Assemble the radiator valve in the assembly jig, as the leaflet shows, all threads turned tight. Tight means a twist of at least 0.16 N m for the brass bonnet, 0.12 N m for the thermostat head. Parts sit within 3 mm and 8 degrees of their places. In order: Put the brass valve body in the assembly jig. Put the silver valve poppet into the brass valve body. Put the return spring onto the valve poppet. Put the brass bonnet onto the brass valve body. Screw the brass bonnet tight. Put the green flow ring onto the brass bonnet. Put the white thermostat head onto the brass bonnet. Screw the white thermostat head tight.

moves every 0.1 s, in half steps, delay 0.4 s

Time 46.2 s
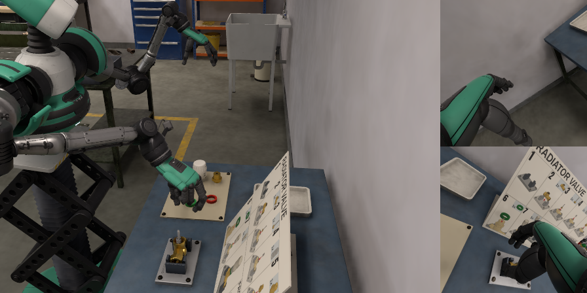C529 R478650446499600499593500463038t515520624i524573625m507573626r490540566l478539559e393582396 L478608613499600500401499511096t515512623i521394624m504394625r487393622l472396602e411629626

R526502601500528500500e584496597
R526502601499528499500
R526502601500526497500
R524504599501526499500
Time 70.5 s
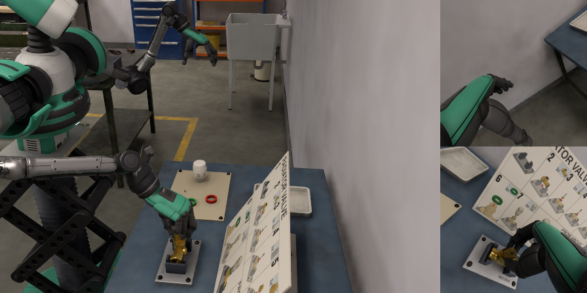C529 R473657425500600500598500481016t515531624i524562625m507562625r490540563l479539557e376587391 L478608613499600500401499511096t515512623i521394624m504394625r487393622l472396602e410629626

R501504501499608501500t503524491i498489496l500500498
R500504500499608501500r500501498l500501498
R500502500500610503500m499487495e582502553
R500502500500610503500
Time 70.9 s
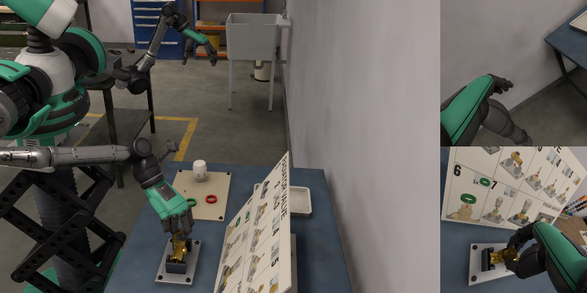C529 R473657425500600501571500429015t515532624i524562625m506562625r490540560l479540554e389584395 L478608613499600500401499511096t515512623i521394624m504394625r487393622l472396602e411629626

R500504500499608501500r499501499l500501499
R499504499500608500500e550506544
R499502499501610501500e539492540
R500502497501610501500
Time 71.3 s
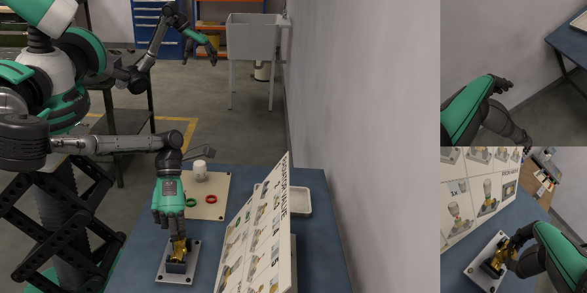C529 R473658426501600500497500400015t515532624i524561625m507562625r490541557l479540552e408583404 L478608613499600500401499511096t515512623i521394624m504394625r487393622l472396602e411629626

R500502497500608500500e519514521
R499502499500608500500
R499502499501608499500
R499502499501608499500
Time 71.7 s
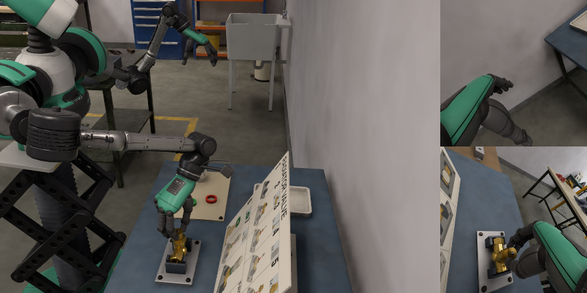C529 R473658426500600500425500434015t515532624i524562625m506562625r490542556l478541551e418584414 L478608613499600500401499511096t515512623i521394624m504394625r487393622l472396602e411629626

R499502499501608499500
R500502500501608499500
R500502500503610500500
R499502501501610499500
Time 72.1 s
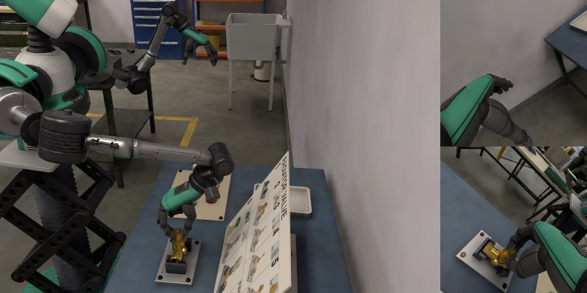C529 R473658425500600499400500509015t515532624i524562625m506562626r490542556l478541551e421588416 L478608613499600500401499511096t515512623i521394624m504394625r487393622l472396602e410629626

R499502501501608499500
R499502501501608499500
R499502501501596499500
R499502501501576499500
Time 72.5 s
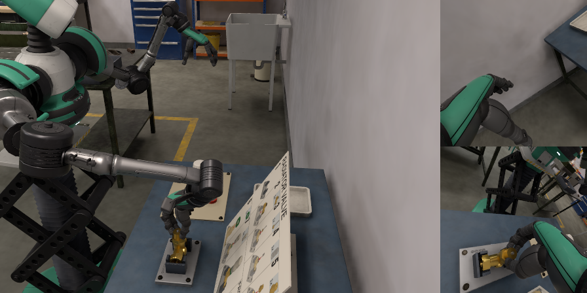C529 R473658425500600499438500579015t515532624i524562625m506562625r490542556l478541551e412591408 L478608613499600500401499511096t515512623i521394624m504394625r487393622l472396602e410629626

R499502501501548499500t502513496i499495498m500494497
R500500503500520497500t501500500i500501500m500499500
Rt500499500m500501500
Rt500499500i500502500m500502500
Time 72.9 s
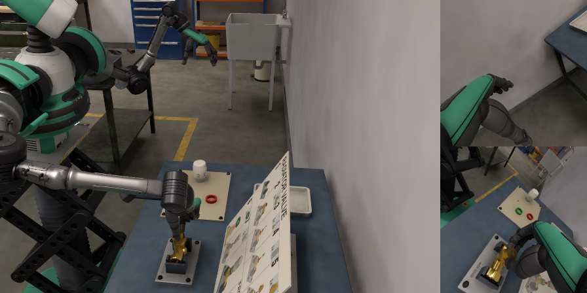C529 R473658425499600499511501599015t515531624i524561625m506562625r490542556l478541551e394590397 L478608613499600500401499511096t515512623i521394624m504394625r487393622l472396602e410629626

R500500500t500499500i500503500m500503500
Rt501499500i500503500m500503500
Rt501493500i500509501m500509500r500499504l500500502
Rt501489500i500513501m500512500l500499503
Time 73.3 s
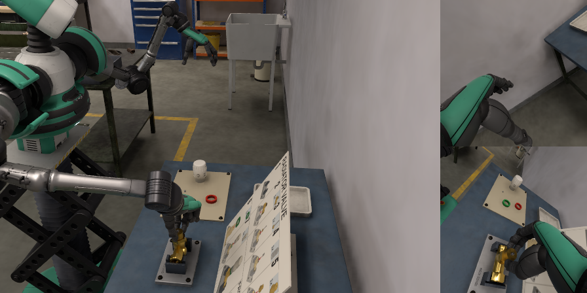C529 R473658425500600500532500595018t514528624i524562625m506562625r490542556l478541551e388590394 L478608613499600500401499511096t515512623i521394624m504394625r487393622l472396602e410629626

R500498500500488500500i500510501r501497504l501498506
R500498500500468500500i500505500r500499505
R501500499500440500500l500500503e555496523
R501500499500414500500r500501503l500500502
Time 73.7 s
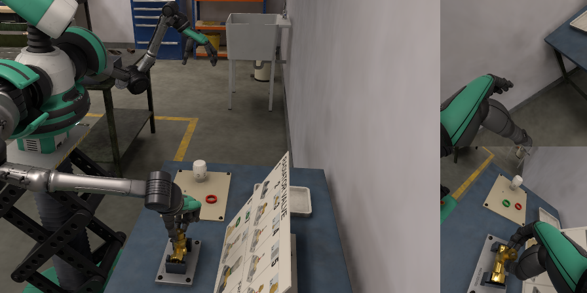C529 R473658425500600500532500595026t515526624i524566625m506567625r490542557l478541551e388590394 L478608613499600500401499511096t515512623i521394624m504394625r487393622l472396602e410629626

R503498500500400500500r500500502l500500502
R501498501499396501500r500500502
R500498500499394501500
R500498500499394501500
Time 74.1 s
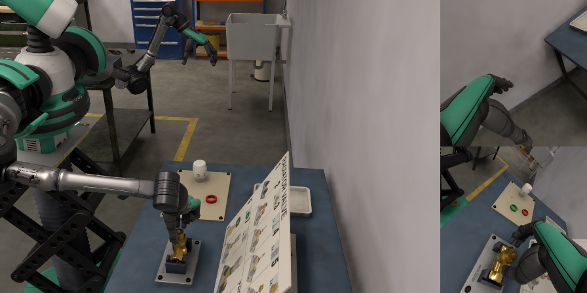C529 R472658425500600500508500600044t515517624i524576625m506577625r490540563l479540557e395590397 L478608613499600500401499511096t515512623i521394624m504394625r487393622l472396602e410629626

R500500500499394501500
R500500500499394501500e538488539
R500498500499394501500
R501498501497394500500e516468518
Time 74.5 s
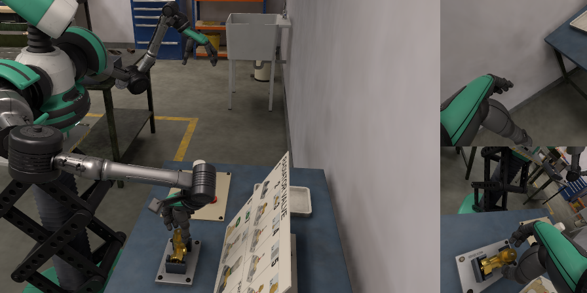C529 R473658425501600500437500577045t515517624i524576625m506577625r490540566l478540559e412591407 L478608613499600500401499511096t515512623i521394624m504394625r487393622l472396602e410629626

R500498500497394500500
R499498499499394501500e495464497
R500500500500394500500
R500500500500394500500
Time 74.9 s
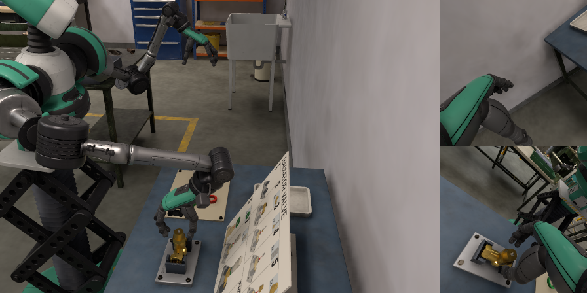C529 R473658425500600501400500509045t515517624i524576625m506577625r490540566l478540559e420589415 L478608613499600500401499511096t515512623i521394624m504394625r487393622l472396602e410629626

R497500500500396500500
R499500501500396500500
R499500501500396500500
R499498501500396500500
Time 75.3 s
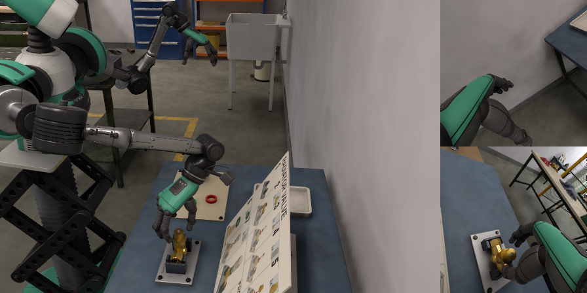C529 R473658425500600501424501435045t515517624i524576625m506577625r490540566l478540559e419582415 L478608613499600500401499511096t515512623i521394624m504394625r487393622l472396602e411629626

R499500501500396500500e422516446
R499500501501396499500
R499500499501396499500
R499498499501396499500e396534459
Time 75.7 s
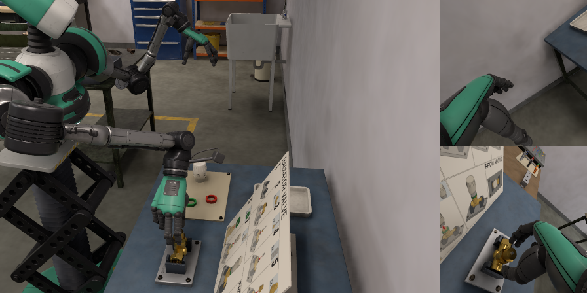C529 R473658426500600500494500400045t515517624i524576625m506577625r490540566l478540559e410578407 L478608613499600500401499511096t515512623i521394624m504394625r487393622l472396602e411629626

R499500499501406499500
R499500496501428499500
R500504497501456499500
R502510496501482499500
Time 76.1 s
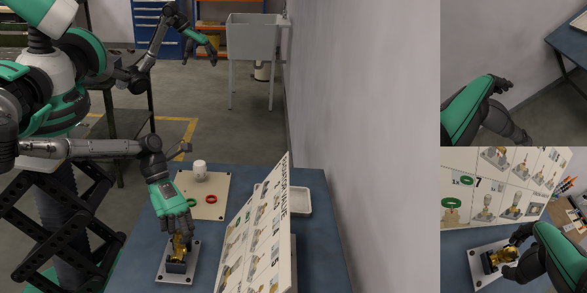C529 R473658426499600500567501426045t515517624i524576625m506577625r490540566l478540559e392581396 L478608613499600500401499511096t515512623i521394624m504394625r487393622l472396602e411629626

R500516497
R499520499
R500516500t500505500i500495500m500495500
hold
